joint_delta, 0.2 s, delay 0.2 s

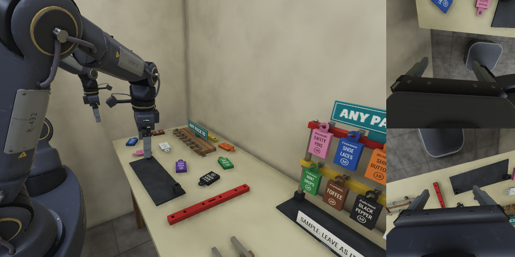R joints -14 27 22 100 -22 70 55, 388 -35 269, -7 7 -100, 15 99 6, 110. L joints 37 6 -10 102 -15 59 -41, 291 509 223, 0 0 -100, 0 -100 0, 110. Torso joints 511. Base. Camera 246 -620 559, 45 81 -38, 87 -49 -2

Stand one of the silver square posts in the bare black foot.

R651484447521577462423446 B500500500
